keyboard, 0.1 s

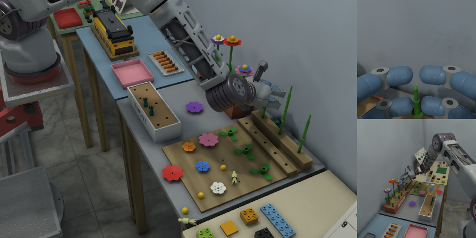R 273 607 854, 63 44 64, 71 1 -70, 5, tips 18 -11 131, 18 11 130, -18 12 130, -18 -12 130. Base. Camera 734, 0 64 77, 100 0 0

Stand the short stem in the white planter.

> x5 thumb 0 2 0 index 0 -1 0 middle 0 -1 0 ring 0 1 0
